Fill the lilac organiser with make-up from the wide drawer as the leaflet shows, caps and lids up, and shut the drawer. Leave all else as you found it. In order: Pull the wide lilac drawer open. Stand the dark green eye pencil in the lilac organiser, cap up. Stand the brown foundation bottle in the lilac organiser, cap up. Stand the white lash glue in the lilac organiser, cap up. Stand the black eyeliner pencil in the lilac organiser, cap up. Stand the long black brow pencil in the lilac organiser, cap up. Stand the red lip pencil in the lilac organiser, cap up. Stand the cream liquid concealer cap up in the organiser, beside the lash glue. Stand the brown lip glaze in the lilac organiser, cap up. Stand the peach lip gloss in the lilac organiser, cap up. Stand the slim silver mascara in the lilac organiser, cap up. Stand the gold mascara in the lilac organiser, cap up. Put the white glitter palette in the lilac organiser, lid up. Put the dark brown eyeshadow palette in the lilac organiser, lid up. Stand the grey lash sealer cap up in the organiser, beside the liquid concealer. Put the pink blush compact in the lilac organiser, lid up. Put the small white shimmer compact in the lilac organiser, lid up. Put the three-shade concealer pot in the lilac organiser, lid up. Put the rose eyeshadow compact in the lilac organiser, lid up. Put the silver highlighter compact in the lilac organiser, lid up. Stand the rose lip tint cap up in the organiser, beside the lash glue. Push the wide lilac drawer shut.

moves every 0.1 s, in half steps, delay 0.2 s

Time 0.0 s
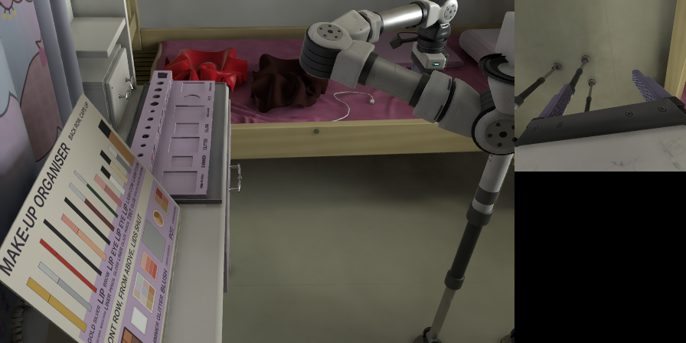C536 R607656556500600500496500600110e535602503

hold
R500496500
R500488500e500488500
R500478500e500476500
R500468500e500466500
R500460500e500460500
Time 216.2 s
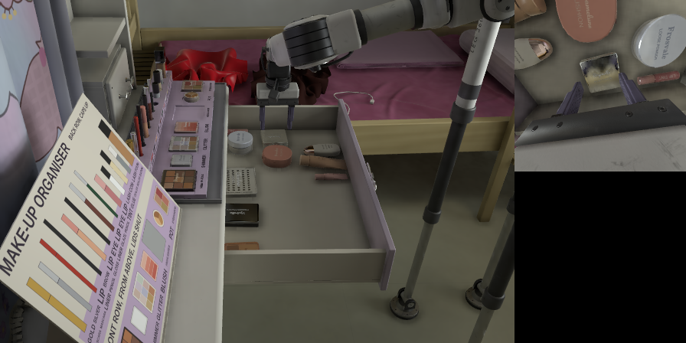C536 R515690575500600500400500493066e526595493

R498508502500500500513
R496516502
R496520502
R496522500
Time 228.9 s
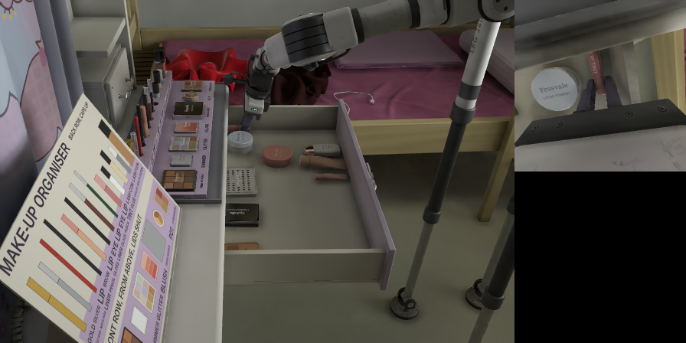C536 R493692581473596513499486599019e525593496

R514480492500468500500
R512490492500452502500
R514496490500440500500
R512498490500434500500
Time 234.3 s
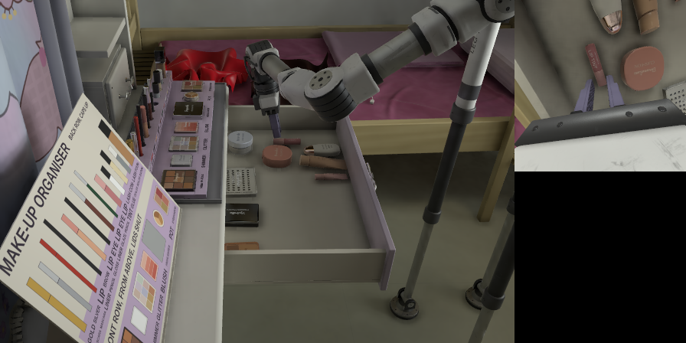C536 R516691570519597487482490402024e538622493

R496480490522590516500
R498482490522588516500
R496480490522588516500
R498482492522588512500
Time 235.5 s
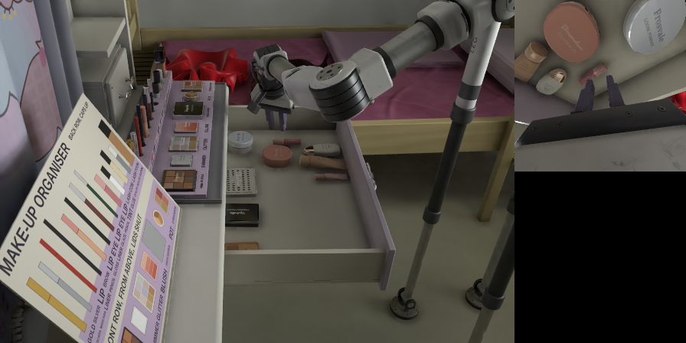C536 R517685568522595524417505556024e537610474

R508514506516588476500e478508586
R506512504516582480500
R504510504514568484500
R504506502508544490500
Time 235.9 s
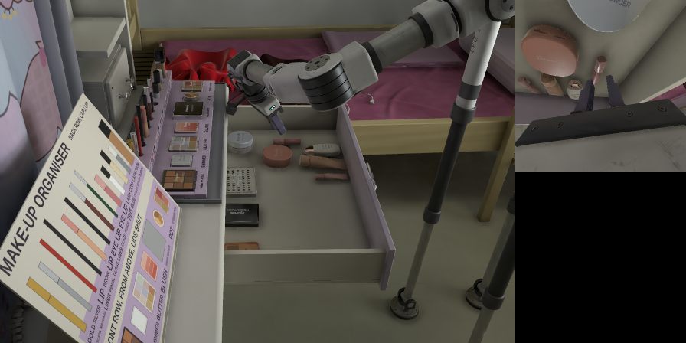C536 R518688570552585509477504597024e533611491

R502502500504520496500
hold
hold
hold
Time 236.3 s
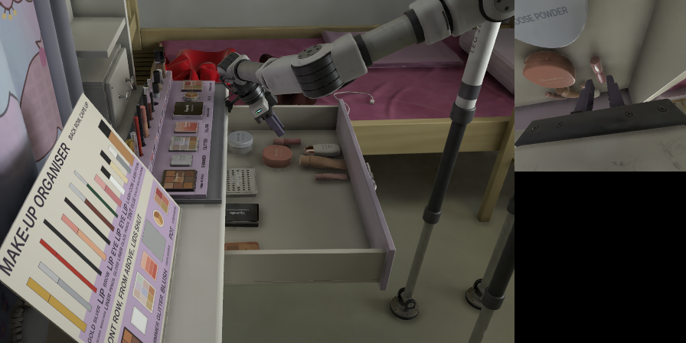C536 R519689570558582502497500600024e532611497

R502514500
R504528500
R502532500498500500500
R500530500
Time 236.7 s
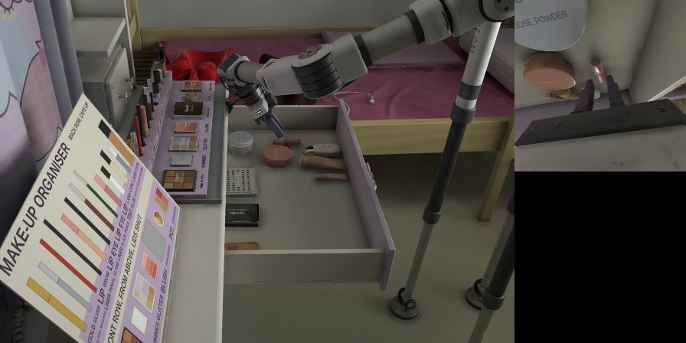C536 R519692570557582502497500600024e532613498

R500528500
R502526498
R500516498
hold
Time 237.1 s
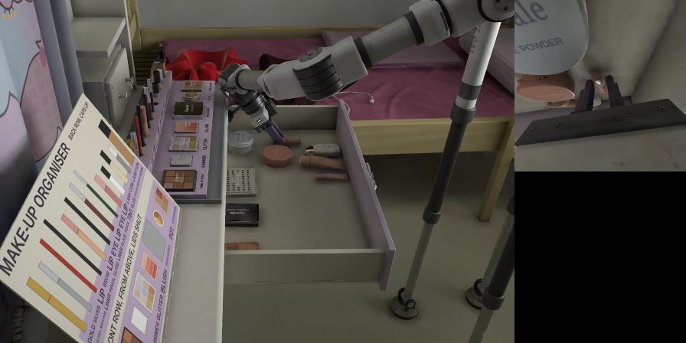C536 R519698570558582501497501600024e533615501

hold
hold
R500506500500500502495
hold
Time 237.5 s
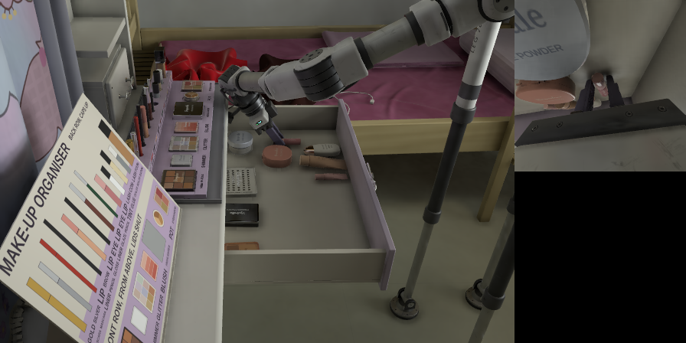C536 R519698570558582502497500600023e533615501

hold
R500506496498500500495
hold
R500506496498500502495
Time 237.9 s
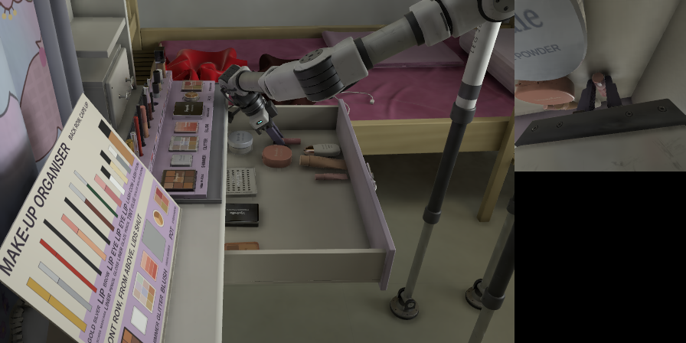C536 R519698570557582502497500600018e533615501

hold
R500506496498500500500
hold
hold
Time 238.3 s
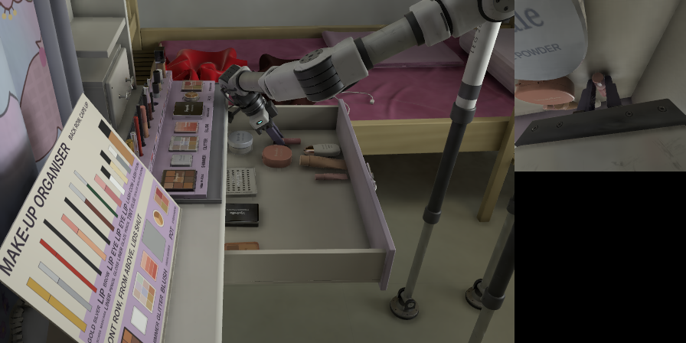C536 R519698570557582502497500600018e533615501

R496478498
R490448496498500502500
R480422494500500512500
R474414486500500524500
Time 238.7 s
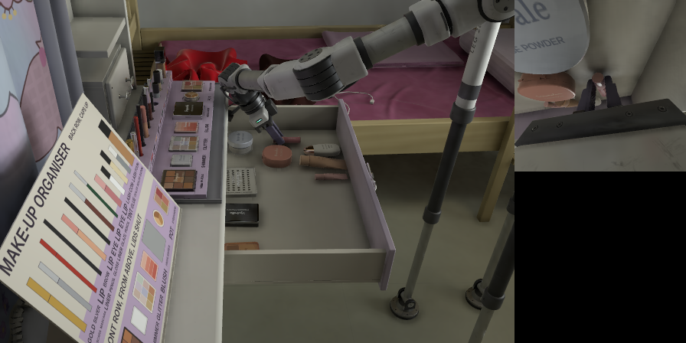C536 R518693570557582501497501600018e532612499

R464410478500500540500
R456408470498500554500
R450406466498500560500e494420426
R444408468500500562500e500424436
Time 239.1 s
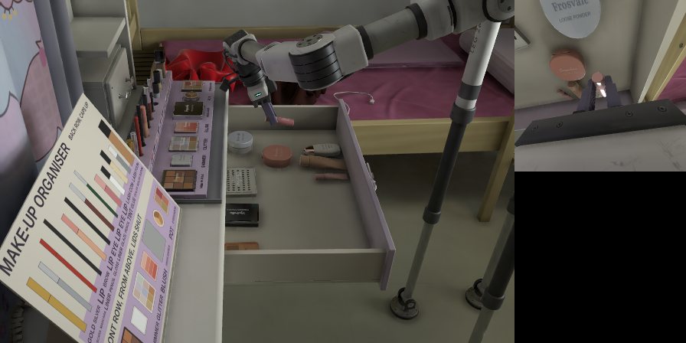C536 R510671564525597500497501600018e528598484

R432416468500500562500e502424448
R416424470498500562500e504434460
R398432470498500562500
R384440472498500562500
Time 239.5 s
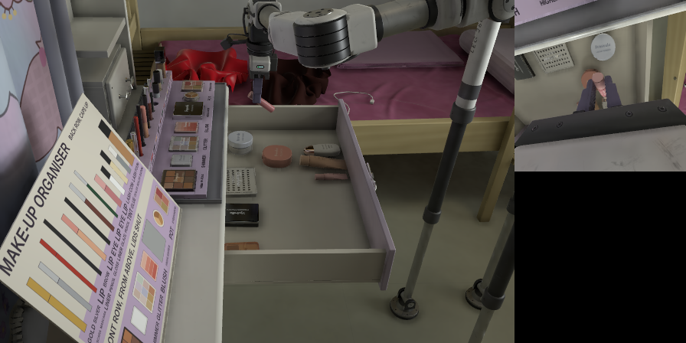C536 R497655558484599500496500600018e529582472

R370448472498500562500
R360454472498500562500
R358458474498500560500
R366462476496500556500
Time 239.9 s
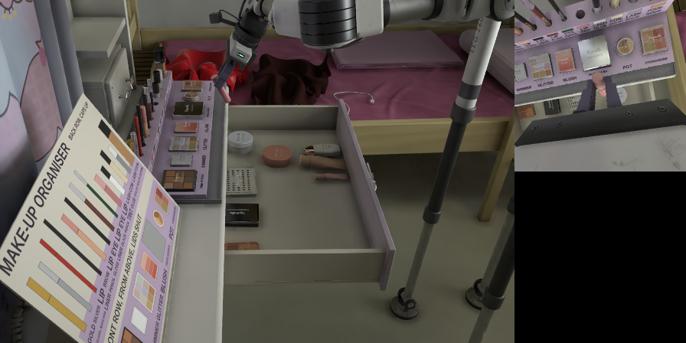C536 R469643552441581499496499600018e529574469

R388478482498500540500e496526512
R410498488498502524500
R428514492
R444520496500500504500
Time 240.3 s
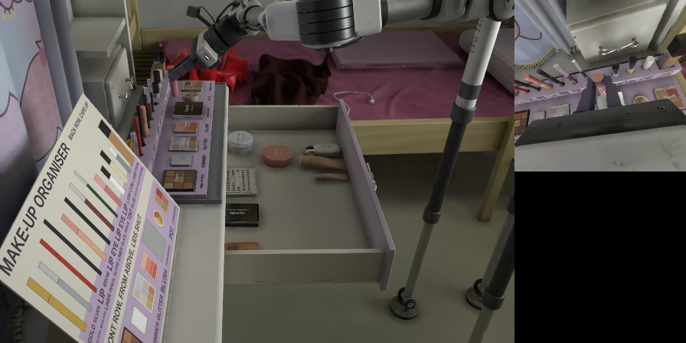C536 R444638548420560498497499600018e529577472

R468516498
hold
R500502500
hold
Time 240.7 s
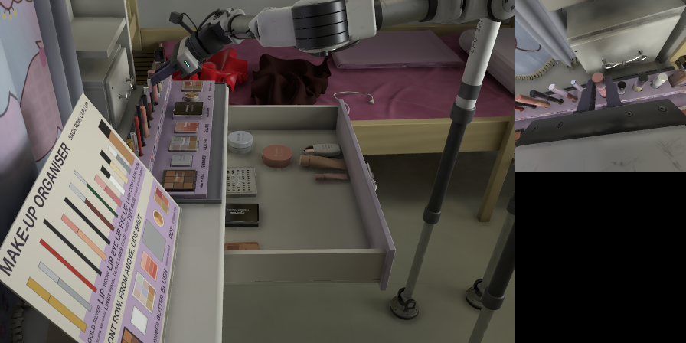C536 R436640548419558498497499600018e528579475

hold
hold
R500502500
hold
R500502500
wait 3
R500508500
R498514498
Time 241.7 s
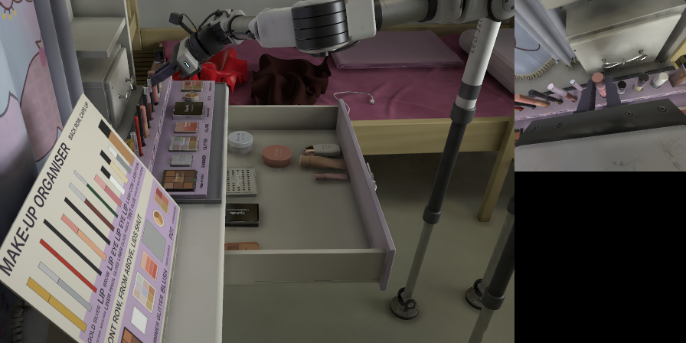C536 R436641548419558498497499600018e527579475

R498518498
R500520500
R502526502
R502532502
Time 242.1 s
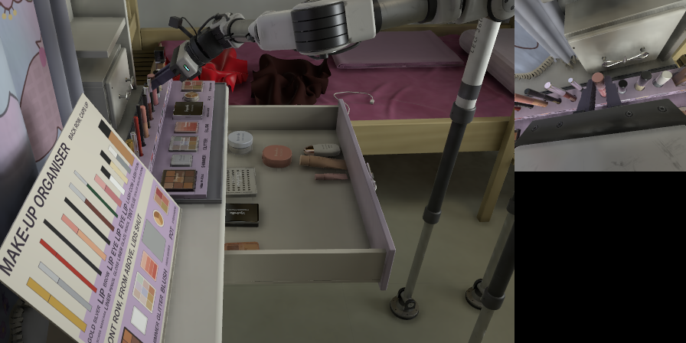C536 R436644547419558498497499600018e527581476

R502534500500500498500
R502530500
R502516500
hold
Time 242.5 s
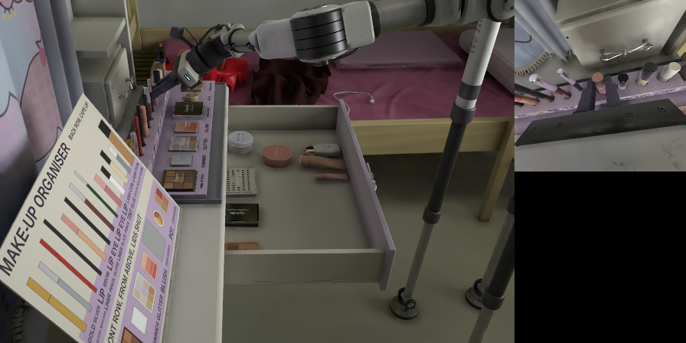C536 R436651548419558498497499600018e528585477

hold
R502504500500500498510
R502504500500500498508
hold
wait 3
